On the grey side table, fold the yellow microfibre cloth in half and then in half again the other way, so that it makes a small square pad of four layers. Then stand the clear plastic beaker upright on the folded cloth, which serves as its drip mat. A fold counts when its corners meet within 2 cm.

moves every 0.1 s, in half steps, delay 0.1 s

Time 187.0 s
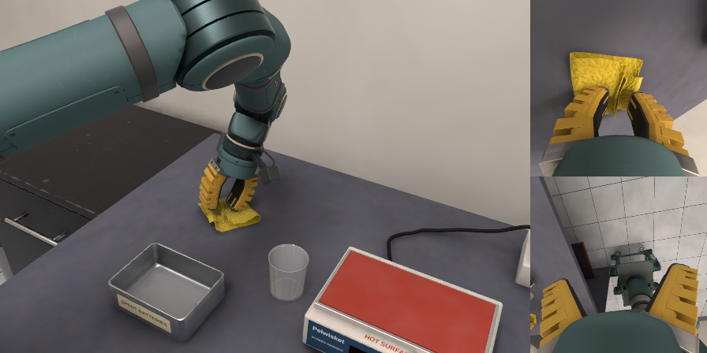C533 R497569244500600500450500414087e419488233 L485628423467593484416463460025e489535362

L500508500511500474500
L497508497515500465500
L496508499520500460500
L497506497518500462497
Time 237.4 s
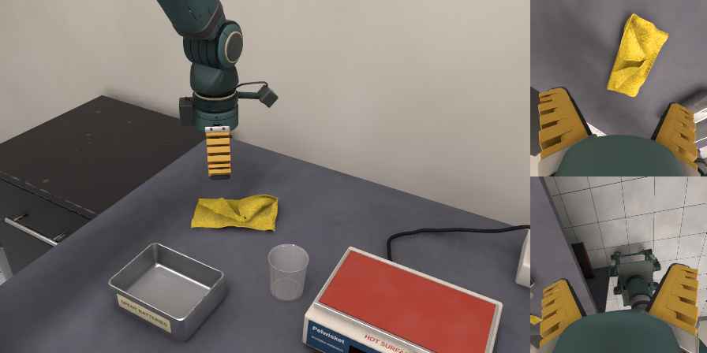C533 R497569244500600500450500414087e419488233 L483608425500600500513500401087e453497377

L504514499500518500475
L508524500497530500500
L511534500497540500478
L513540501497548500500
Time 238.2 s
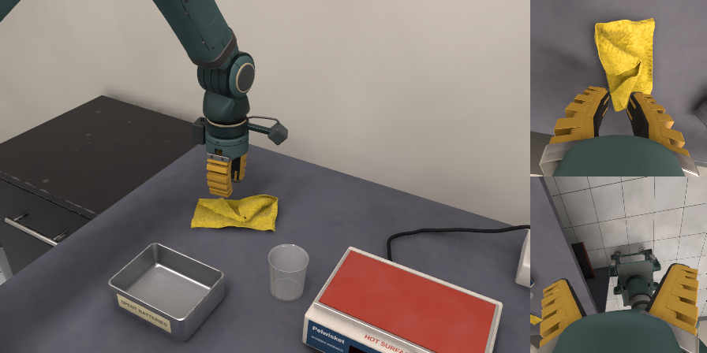C533 R497569244500600500450500414087e419488233 L488622425499600498458498409014e456507384

L507528501500530500500
L506528500500518500500
L504530499
L501530499
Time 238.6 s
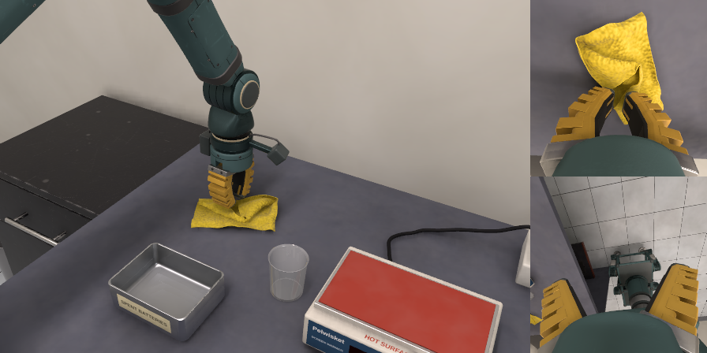C533 R497569244500600500450500414087e419488233 L489628425498600497444497417014e458512386

L499528499500500500508
L497518497
L496504496501498499515
L494504492
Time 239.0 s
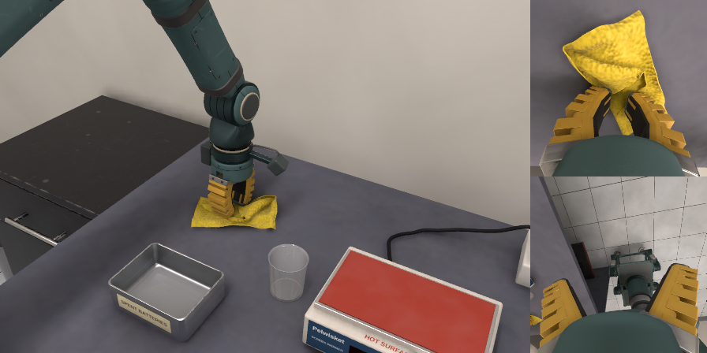C533 R497569244500600500450500414087e419488233 L488631425499600498445498417028e458513387

L494504492501500499506
L493504490
L493504490501500501504
L494506492
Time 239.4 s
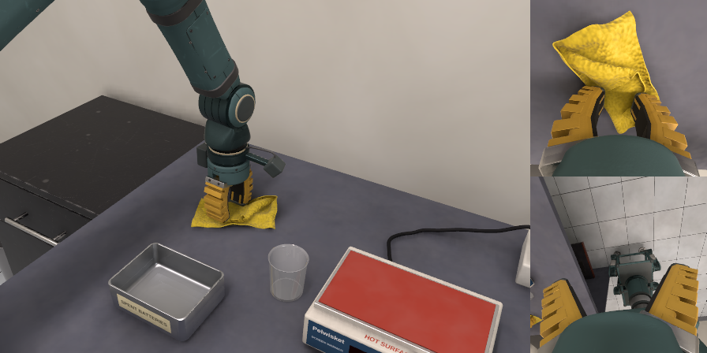C533 R497569244500600500450500414087e419488233 L487631423500600499445499417041e458512387

L494506492500500500503
L493506490
L493504490499500501504
L493506490
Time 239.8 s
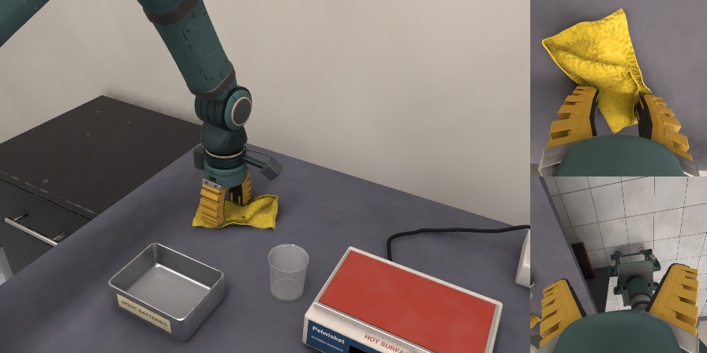C533 R497569244500600500450500414087e419488233 L486631421500600500444500417053e458511386

L494506492499500501504
L493506490
L494504492500498500504
L494506489
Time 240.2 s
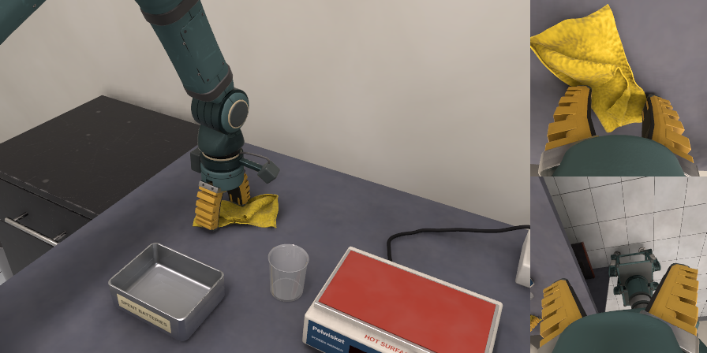C533 R497569244500600500450500414087e419488233 L485632420500600500445500417065e458510386

L496504490499500501503
L493506490
L494506492499500501503
L494506492
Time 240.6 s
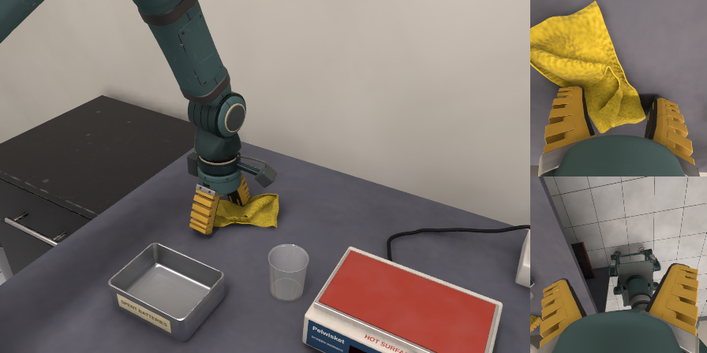C533 R497569244500600500450500414087e419488233 L484632418500600500445500417074e458510385

L494504492
hold
hold
hold
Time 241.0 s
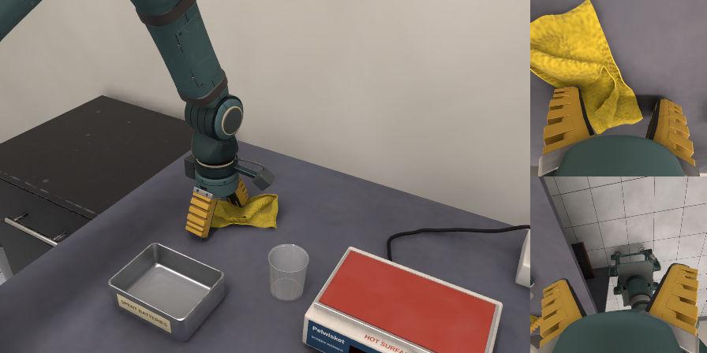C533 R497569244500600500450500414087e419488233 L483632417500600500445500417075e457510385

L499488499
L499470499
L500460500500494500500
L501460501500484500503
L501466501500468500500
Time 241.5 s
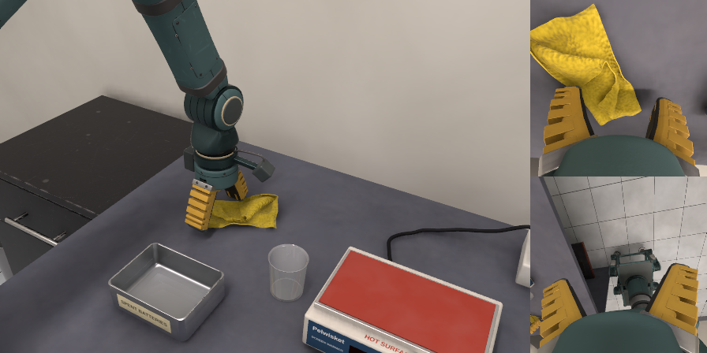C533 R497569244500600500450500414087e419488233 L483626417500600500447500415074e455505382

L501470501500456500506
L500470500500448500500
L501468501500444500504
L501468501500442500500
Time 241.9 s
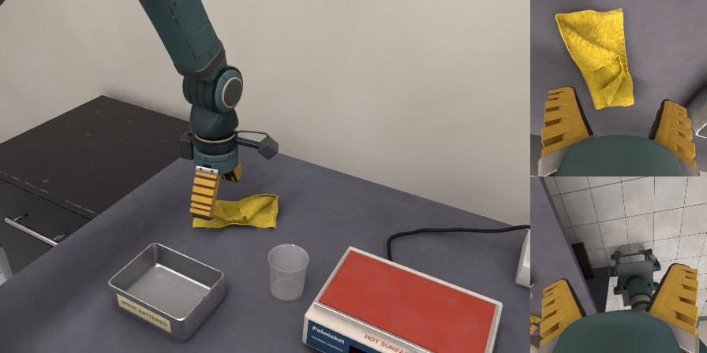C533 R497569244500600500450500414087e419488233 L483620417500600500478500403083e455500378

L501470501500444500500
L500472503499446501500
L500474503500450500503
L501478501501460501500
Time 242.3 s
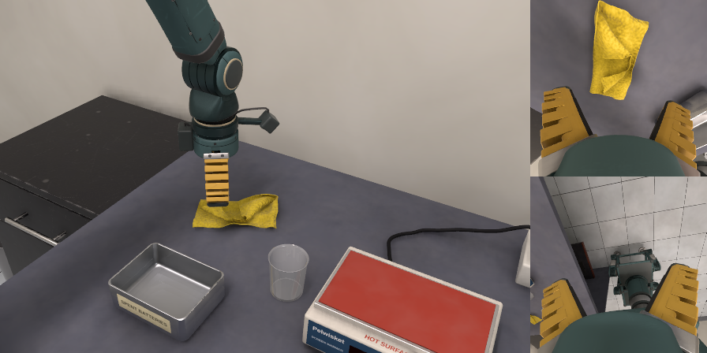C533 R497569244500600500450500414087e419488233 L484613417500600499518499402086e455497374

L500484500500470500500
L501492501500484500500
hold
hold
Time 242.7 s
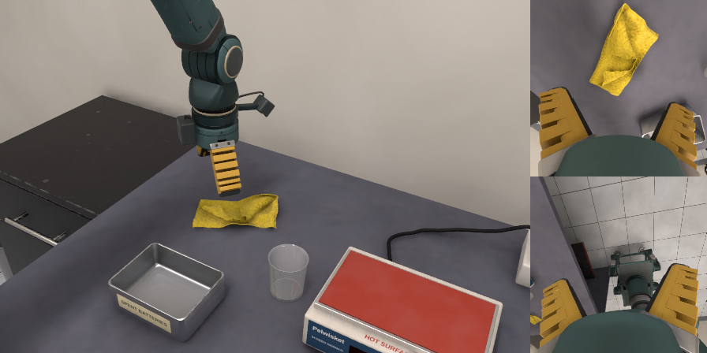C533 R497569244500600500450500414087e419488233 L484610418500600500536500407087e455496373

hold
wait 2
L500498500
hold
hold
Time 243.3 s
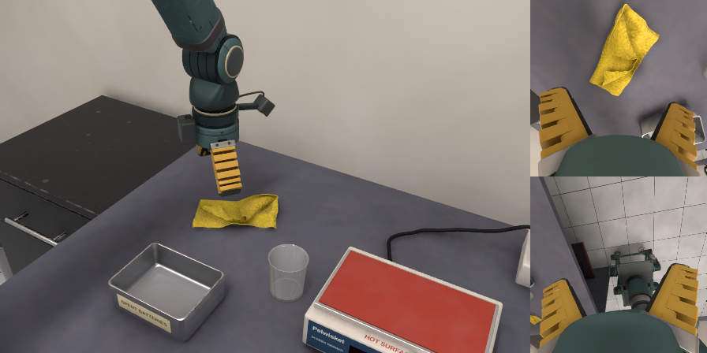C533 R497569244500600500450500414087e419488233 L484610418500600500535500406087e455496373

hold
L501504501500510500493
L503510506500522500477
L504518510500536500500
L504524513500544500460
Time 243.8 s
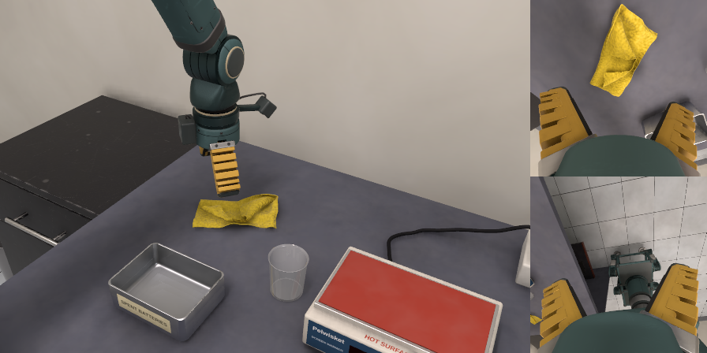C533 R497569244500600500450500414087e419488233 L484612418500600500525500403080e455497375

L507528513500552500500
L509528514500556500481
L507530516500556500500
L509528517500556500478
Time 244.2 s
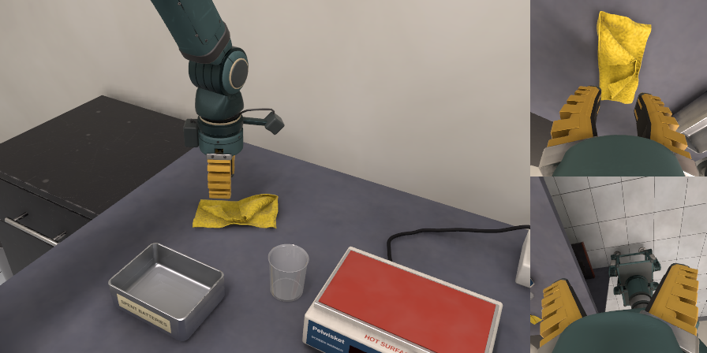C533 R497569244500600500450500414087e419488233 L486617421500600500487500401031e456502380

L507528516500556500500
L507528516500556500483
L506526511500548500500
L506520508500538500500
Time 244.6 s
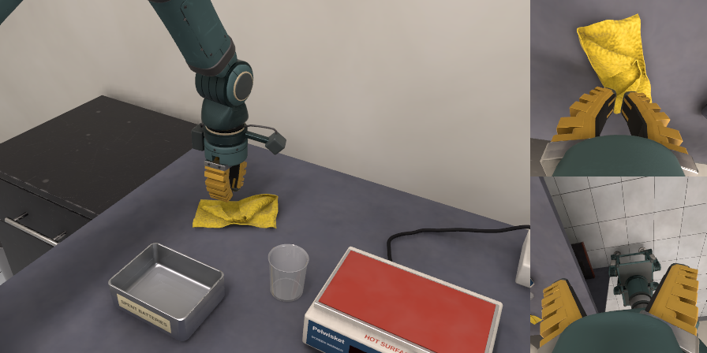C533 R497569244500600500450500414087e419488233 L487623424500600500454500411001e456507383

L503522506500522500500
L501528504501510499500
L500532503
L500530500500500500513
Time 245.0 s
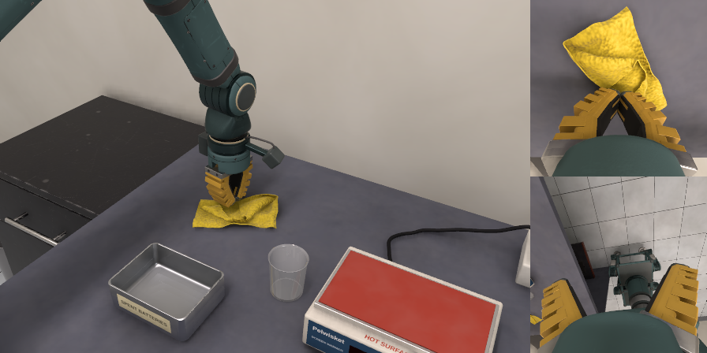C533 R497569244500600500450500414087e419488233 L488629426500600500437500422000e457512387

L497516494
L493504490500500500522
L493502490
L494502492500500500504
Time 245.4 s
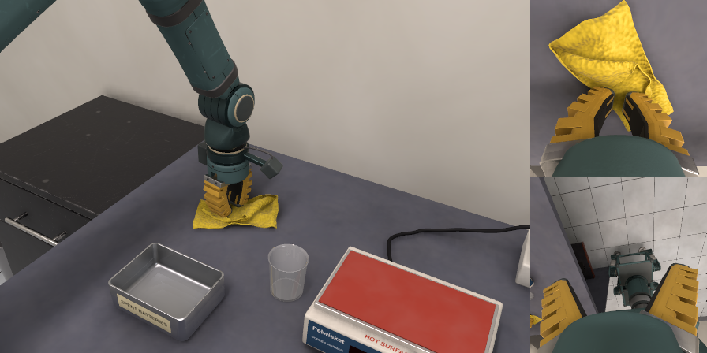C533 R497569244500600500450500414087e419488233 L487631424500600500437500422022e457512387

L493502493
L493502493500498500505
L494502492
L496502493499500501504
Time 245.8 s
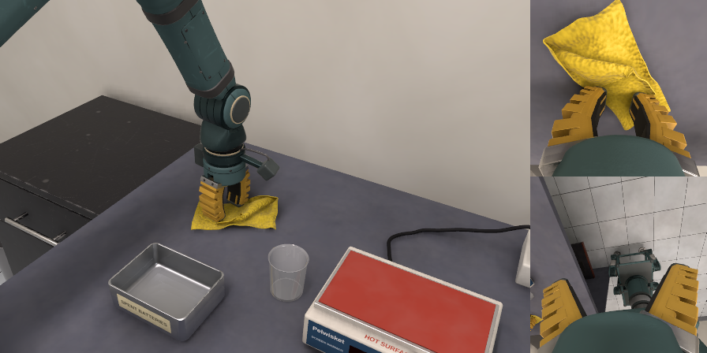C533 R497569244500600500450500414087e419488233 L486631423500600500438500422034e457511387

L494502492
L493502493500500500500
hold
hold
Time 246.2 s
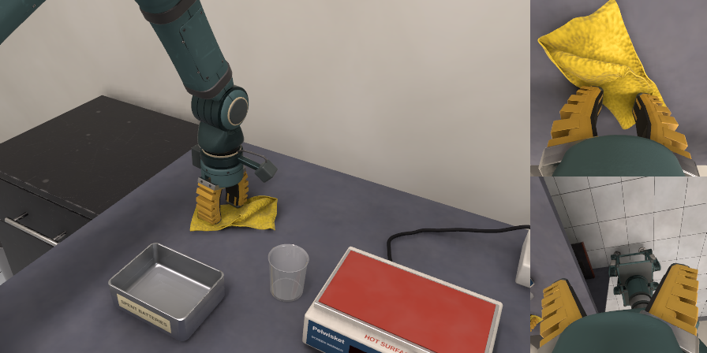C533 R497569244500600500450500414087e419488233 L485631422500600500438500422040e457511387

hold
L499502499497500503500
L499502499496500504505
L497502497
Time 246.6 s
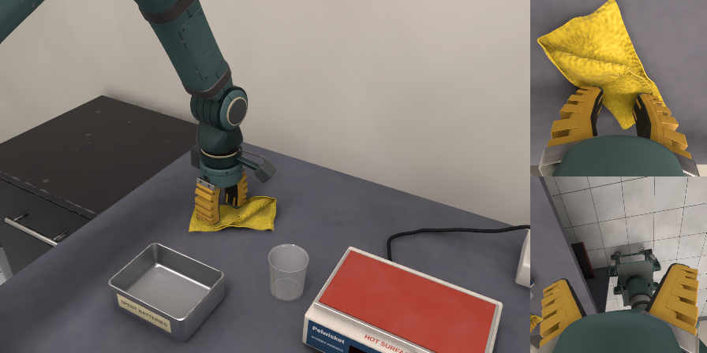C533 R497569244500600500450500414087e419488233 L485631422499600499438498422040e457511387

L496502493499500501509
L494504492
L494502492500500500504
L493504493
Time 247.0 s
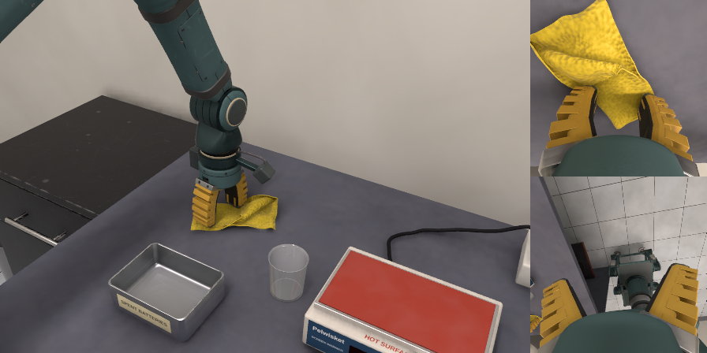C533 R497569244500600500450500414087e419488233 L484631420499600499438498422057e457510386

L494504494500500500503
L493504493
L494502492500498500503
L494504492
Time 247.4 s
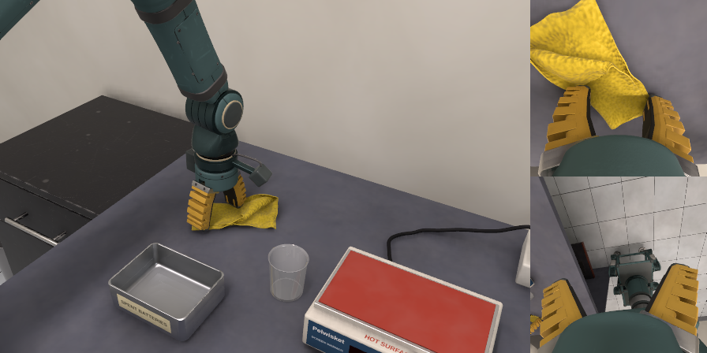C533 R497569244500600500450500414087e419488233 L482632419499600499438499422066e456510386

L496502493
hold
L499502499
hold
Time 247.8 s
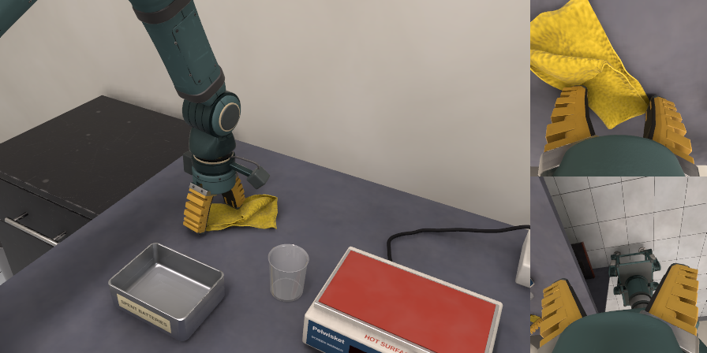C533 R497569244500600500450500414087e419488233 L482632418499600499438499421066e456509386

hold
L500486500
L500470500
L500460500500494500500
L501462499500486500504
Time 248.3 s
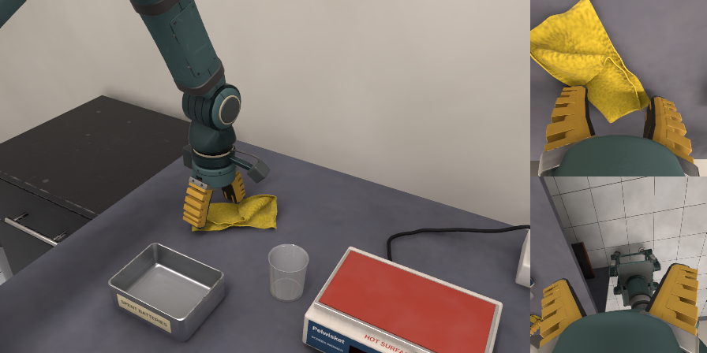C533 R497569244500600500450500414087e419488233 L482627418499600499439499421066e455506384

L504468499500472500500
L503476497500458500508
L503476497500448500500
L504476496500446500512
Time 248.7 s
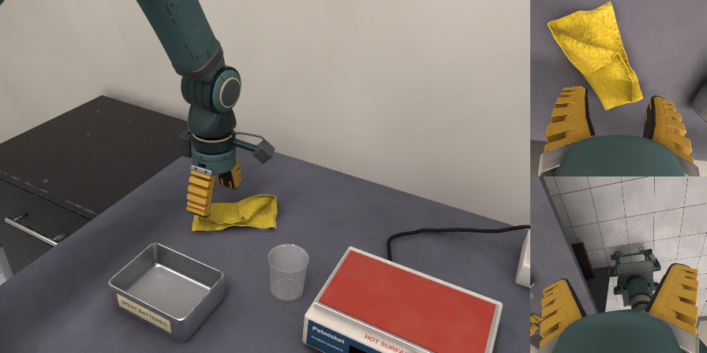C533 R497569244500600500450500414087e419488233 L482621417500600499463499407074e454502380

L504476496500446500500
L504476496501446501503
L504476496501444501500
L506476494500444500503
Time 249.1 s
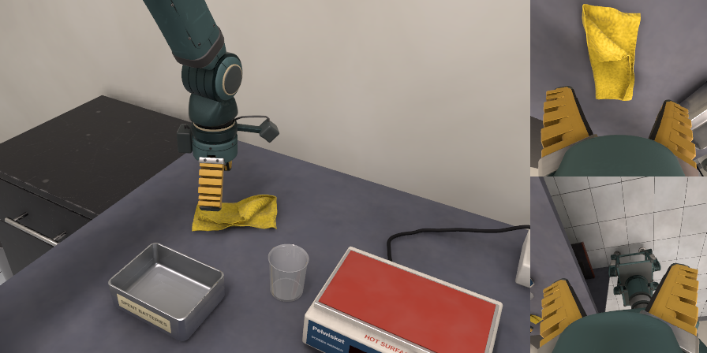C533 R497569244500600500450500414087e419488233 L483616417500600499497499400082e455499377

L504476496500446500500
L504478496500452500500
L503484497500462500500
L501488499500472500500
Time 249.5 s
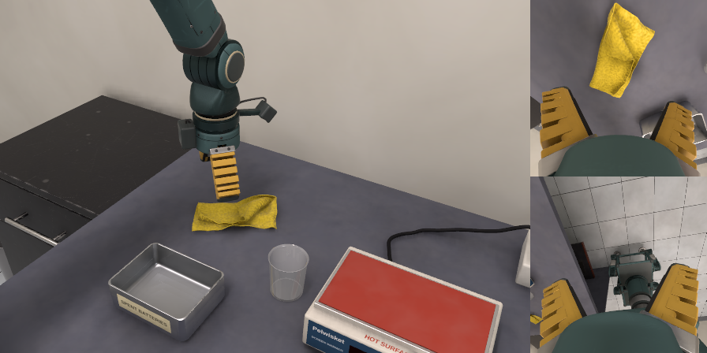C533 R497569244500600500450500414087e419488233 L484611416500600499537499407085e455496373

L501494499500484500500
L500498500
L500500500
hold
L500500500500498500492
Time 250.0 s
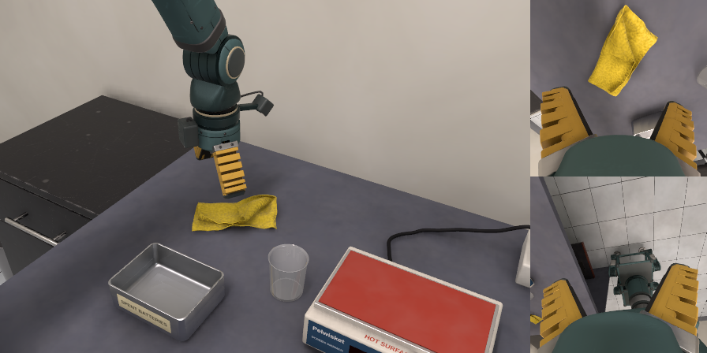C533 R497569244500600500450500414087e419488233 L484610416500600499543499410085e455495372

L503506503500490500500
L504514507500480500473
L506524511499468499500
L506530514499458499460
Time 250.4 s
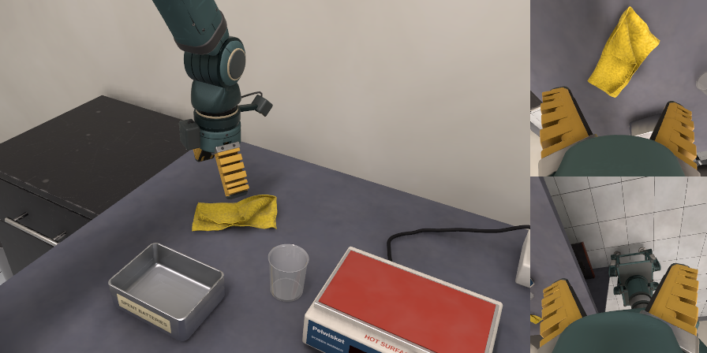C533 R497569244500600500450500414087e419488233 L485612417500600499552499415084e457498373

L506534517499450499460
L507536518499446499460
L507534518500448497500
L506534517500450497475
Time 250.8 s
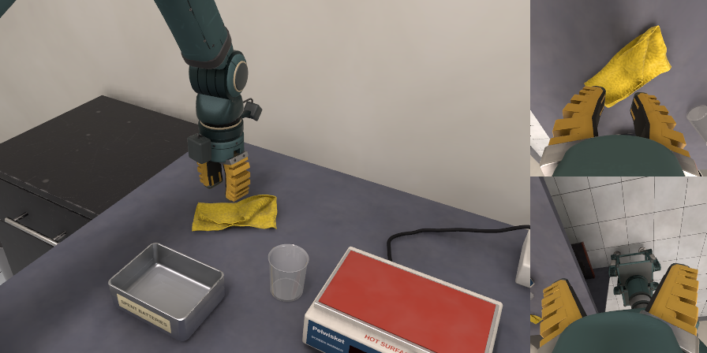C533 R497569244500600500450500414087e419488233 L486619420502600498579498439017e462504375

L506530514499456499500
L504528513499462499500
L503526508500478497500
L500528503
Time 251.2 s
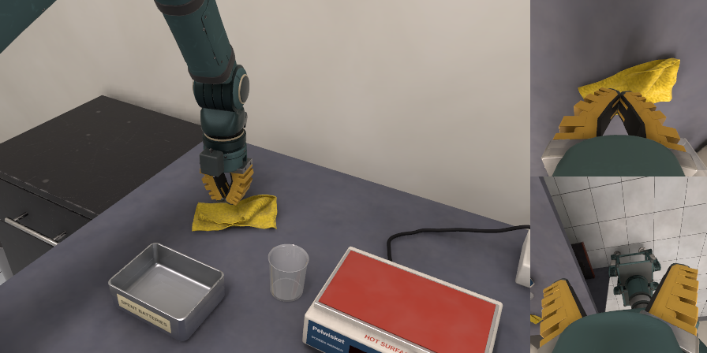C533 R497569244500600500450500414087e419488233 L487625423503600499594496465000e465510378

L500532500500498500500
L503530500500500500513
L507518499501500501500
L510504496501500504522
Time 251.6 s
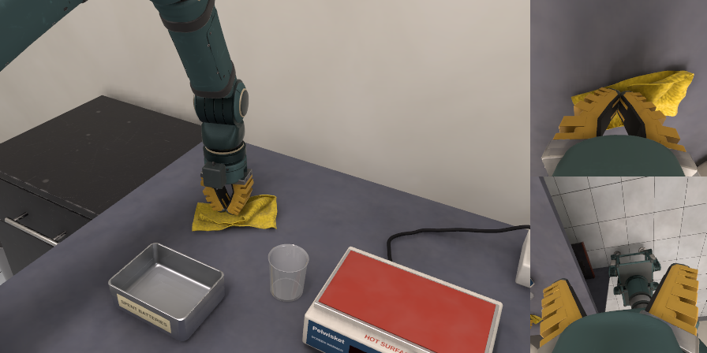C533 R497569244500600500450500414087e419488233 L488631423504600499594496467000e467513379

L511502494
L510502496500500503517
L507502499
L507502499500500500505
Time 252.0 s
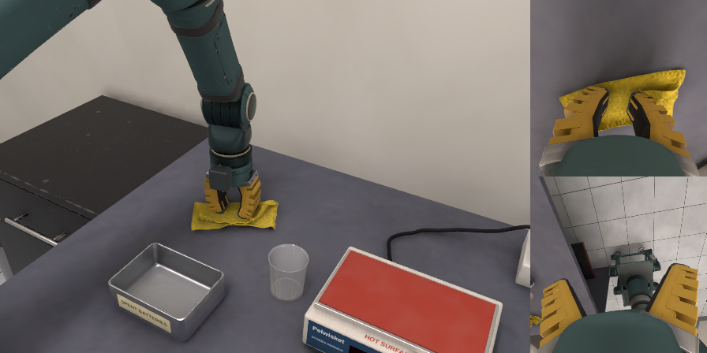C533 R497569244500600500450500414087e419488233 L490631422502600499594498467027e469514377

L508504497
L507504496500500500504
L508504494
L508504494499502501503
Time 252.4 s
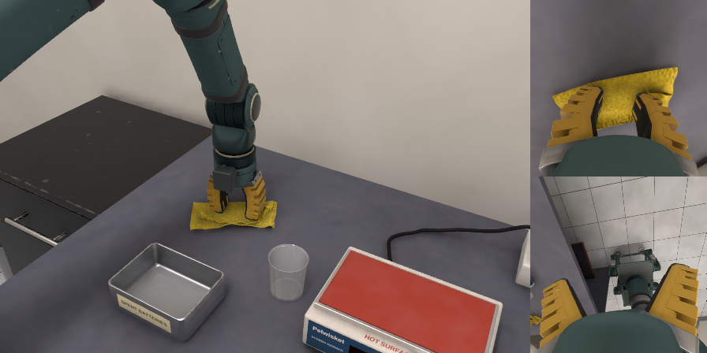C533 R497569244500600500450500414087e419488233 L491631422502600500594499467040e470514377

L510504496
L507504496500500500503
L507504496
L507504496500500500500
